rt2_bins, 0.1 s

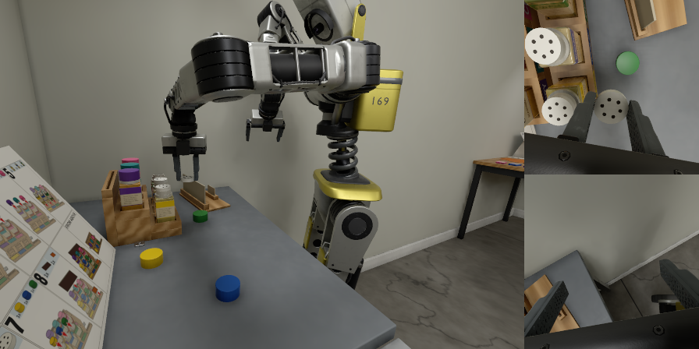R 254 -164 253, 12 -64 -76, -98 -19 0, 110. L 459 114 160, 2 -13 -99, -98 -19 1, 37. Base. Camera 219 773 344, 3 -97 -25, -100 -5 4

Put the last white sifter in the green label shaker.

0 128 128 128 128 128 128 0 144 117 130 128 128 130 191 128 128 128
